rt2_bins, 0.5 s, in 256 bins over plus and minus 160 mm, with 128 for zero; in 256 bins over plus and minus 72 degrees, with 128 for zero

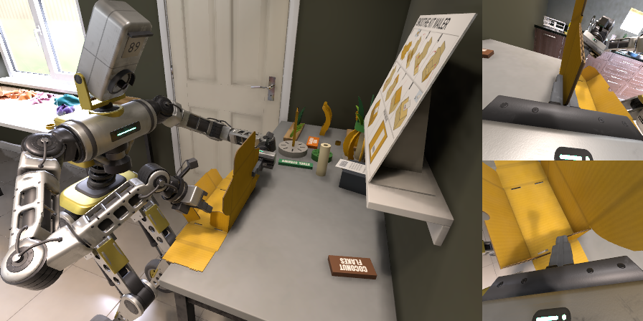R 427 -30 901, 32 59 -74, 95 -14 30, 0. L 474 184 929, 11 -99 -9, -99 -12 5, 2. Base. Camera 795 -565 1407, -39 79 -47, 89 45 2

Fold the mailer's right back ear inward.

0 112 126 145 80 158 135 120 128 128 128 128 128 128 255 128 128 128
